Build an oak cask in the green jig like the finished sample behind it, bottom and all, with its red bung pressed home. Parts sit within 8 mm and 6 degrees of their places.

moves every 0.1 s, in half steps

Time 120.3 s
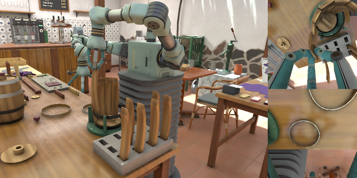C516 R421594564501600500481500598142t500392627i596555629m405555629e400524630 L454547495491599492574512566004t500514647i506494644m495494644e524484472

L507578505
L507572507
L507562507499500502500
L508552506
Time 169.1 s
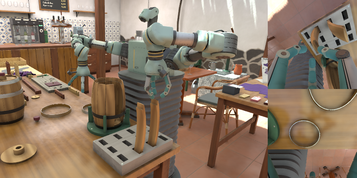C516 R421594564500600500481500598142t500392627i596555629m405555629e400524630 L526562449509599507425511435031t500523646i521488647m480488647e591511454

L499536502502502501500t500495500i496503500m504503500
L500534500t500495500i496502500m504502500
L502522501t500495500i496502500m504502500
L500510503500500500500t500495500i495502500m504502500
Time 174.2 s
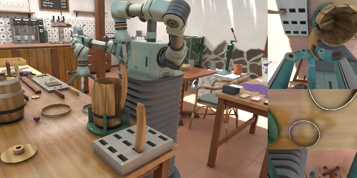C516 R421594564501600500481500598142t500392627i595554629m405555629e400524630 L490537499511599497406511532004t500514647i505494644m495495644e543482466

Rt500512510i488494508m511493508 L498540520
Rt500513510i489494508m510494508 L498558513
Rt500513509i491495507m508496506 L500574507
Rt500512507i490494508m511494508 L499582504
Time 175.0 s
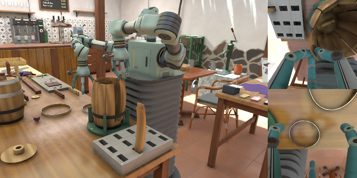C516 R421594564501600500481500598140t500421647i568539647m433539646e400524630 L488559503511599496406512532004t500514647i505494644m495495644e535494460

Rt500503500i490494500m511494500 L500542503
Rt500505500i490494500m510494500 L502536501500500500500
Rt500509500i490494500m510494500 L502522501
Rt500510500i490494500m510494500 L502510501
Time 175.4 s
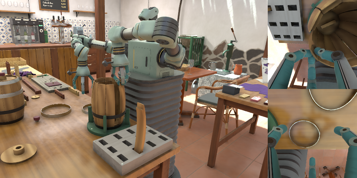C516 R421594564501600500481500598117t500428647i556532647m445532647e400524630 L487566503511599497406512532004t500514647i505494644m495494644e533499459

Rt500509499i490494500m511494500
Rt500508499i490494500m510494500
Rt500508500i490494500m510494500
Rt500509500i489494500m510494500
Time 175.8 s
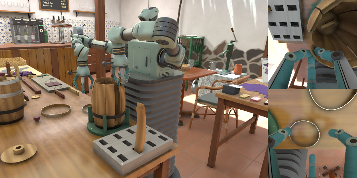C516 R421594564501600500481500598091t500439647i544525647m457524647e400524630 L487566503511599496406512532004t500514647i505494644m495494644e533499459

Rt500510500i489494500m510494500
Rt500510500i489494500m510494500
R503498500t500510500i495498500m505498500
Rt500511500i495497500m505498500
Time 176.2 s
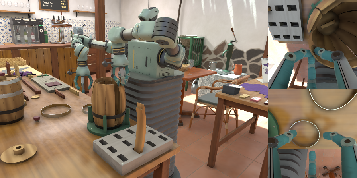C516 R421594564501600500481500598067t500450647i533519647m467519647e400524630 L487566503511599497406512532004t500514647i505494644m495494644e533499459

Rt500512500 L504500501
Rt500508500i499499500m501499500
Rt500506498i490494497m509494497
Rt500503500i499500500m500499500
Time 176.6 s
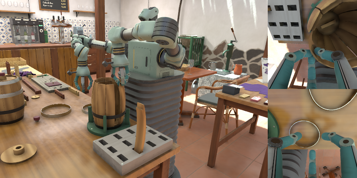C516 R421594564501600500481500598052t500463646i528516646m472516646e400524630 L487566503511599496406512532004t500514647i505494644m495494644e533499459

Rt500507499i492496498m508496498
Rt500515496i485491494m516491494 L503498500
Rt500523491i475485486m526485486
Rt500520492i480488488m521488488
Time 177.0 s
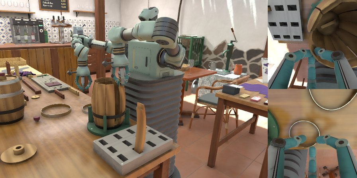C516 R421594564501600500481500598027t500474644i517510643m483510643e400524630 L487566503511599497406512532004t500514647i505494644m495494644e533499459

Rt500511496i490494494m510494494
Rt500480508i522514511m477514511 Lt500479488i482513485m518513485
Ri523515511 Lt500489493i492507493m508507493
Lt500503498i508498500m492498500
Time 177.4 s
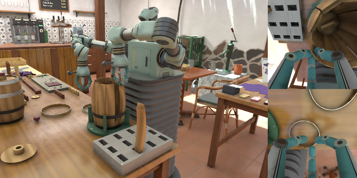C516 R421594564501600500481500598021t500478644i515508642m485508642e400524630 L487566503511599497406512532004t500514647i505494644m495494644e533499459

Rt500495501 Lt500510500i517493503m484493503
Lt500511500m484493503
Rt500500499 Lt500508501
Rt500499500 Lt500502501
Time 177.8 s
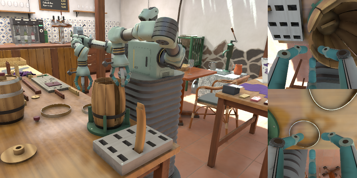C516 R421594564501600500481500598050t500467647i529516647m471516647e400524630 L487566503511599497406512532032t500525646i520488647m479488646e533499459

Lm499499500
Rt500499500 L503488500t500499500i500500499
L506460495500496500500i499500500
L514440473500486500500
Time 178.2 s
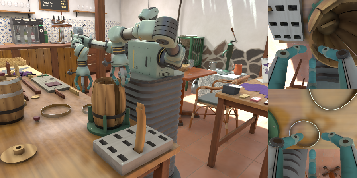C516 R421594564501600500481500598051t500466647i529517647m471516647e400524630 L487566503512599496406512532033t500524647i521488646m478488646e533498459

L527438434500470500500
L541450397500454500500
L550462369500444500500
L553472359499438502500
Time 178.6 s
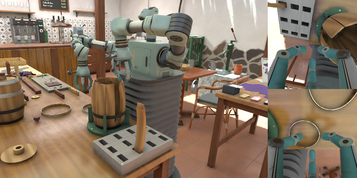C516 R421594564501600500481500598051t500466646i529517647m471516647e400524630 L491556491512599499402512514033t500524646i521488647m478487646e548495456

L554482357499436502500
L552494356497436500500
L553510359498436499500
L552522360498436499500
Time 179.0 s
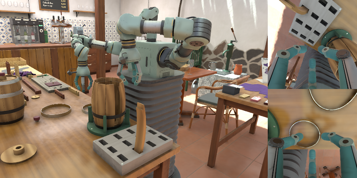C516 R421594564501600500481500598051t500466646i529517647m471516647e400524630 L501554463511599504405511472033t500524646i521488647m478487646e565499454

L552532363498438499500
L548534372497442500500
L540530394497452500500
L528522425497466500500
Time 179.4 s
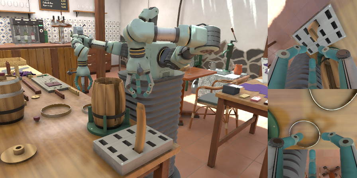C516 R421594564500600500481500598051t500466646i529517647m471516647e400524630 L509560441509599508420512441033t500524646i521488647m478487646e573506452

L516510460498480499500
L508502486498492499500
hold
hold
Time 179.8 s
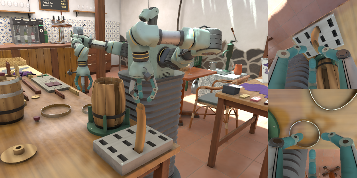C516 R421594564500600500481500598051t500466646i529517647m471516647e400524630 L511561436509599508425512435033t500524646i521488647m478487646e574507451

hold
hold
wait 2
L499496504
hold
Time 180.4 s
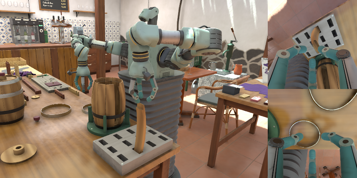C516 R421594564500600500481500598051t500466646i529517647m471516647e400524630 L511561436509599507425511435033t500524646i521488647m478487646e574507451

L499496504
hold
hold
L500512503t500498500i498502500m502501500
L500526503t500495500i495503500m504502500
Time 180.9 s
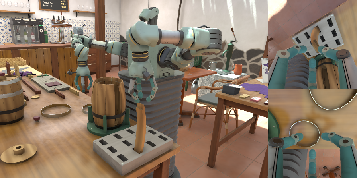C516 R421594564500600500481500598051t500466646i529517647m471516647e400524630 L511562436509599507425511435032t500524646i521488647m479488646e574507451

L502536501
L500536500t500495500i495503500m504502500
L500524500t500495500i495503500m504502500
Lt500495500i495503500m504502500
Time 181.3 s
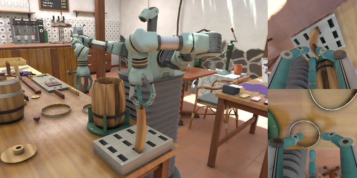C516 R421594564500600500481500598051t500466646i529517647m471516647e400524630 L511567436509599508425511435022t500518646i516491647m482490646e574510450

Lt500495500i495503500m504502500
L502498504t500495500i495503499m504503500
Lt500501500i495503500m504503500
Li499501499m504503500
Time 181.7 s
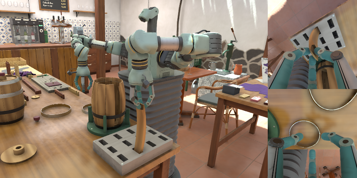C516 R421594564500600500481500598051t500466646i529517647m471516647e400524630 L511568436508599507425511435011t500514647i510493647m488493647e574511450

Lt500501499m504502500
Lm504502500
Lm505503500
R502498501 Lt500496498i495503497m505503497
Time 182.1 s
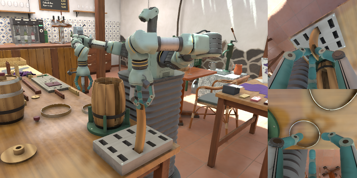C516 R421594564500600500481500598051t500466646i529517647m471516647e400524630 L511568436509599507425511435009t500516647i510494646m491494647e574511450

Lt500487494i485509491m513509490
Lt500480489i478513484m521513483
Lt500478488i479514484m521514483
Li479514483m521514482
Lt500479488
L500496503
L500490503
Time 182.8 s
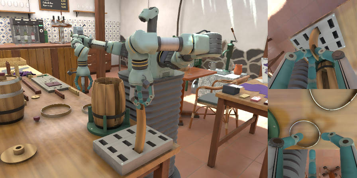C516 R422594564500600500481500598051t500466646i529517647m471516647e400524630 L511568436508599507425511435004t500515646i506495644m495495645e574511450

L500482503
L500474503
L502464504
L500442503
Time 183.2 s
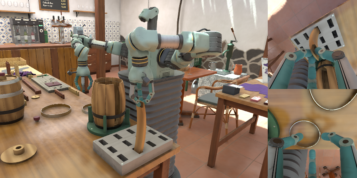C516 R422594563500600500481500598051t500466646i529517647m471516647e400524630 L511565436508599507425511435004t500515646i505495644m495495645e574509451

L500414503
L498384506500504500500
L496368517500512500500
L482380546500536500500
